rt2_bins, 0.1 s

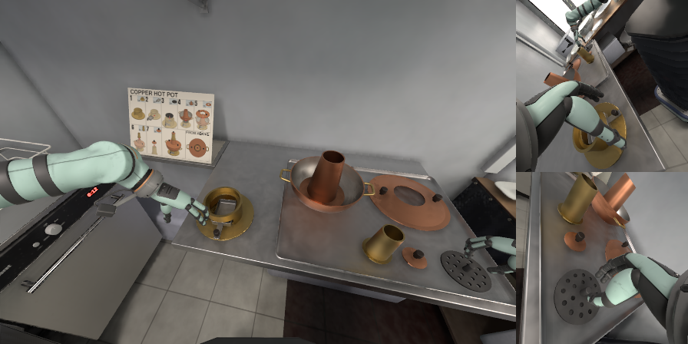R 323 -566 924, 0 0 -100, 86 51 0, 30, tips 13 18 105, 20 61 105, 5 60 105. L 393 183 1003, 0 0 -100, 1 100 0, 80, tips 13 7 104, 20 -85 105, 6 -86 105. Base. Head 0 37. Camera 129 -1 1406, 74 0 -67, 0 -100 0

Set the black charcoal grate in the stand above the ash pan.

0 128 128 122 128 128 128 160 128 128 128 128 128 128 128 128 128 128 128 128 128 128 128 38 128 123 128 128 132 128 128 133 128 128 128 128 128 128
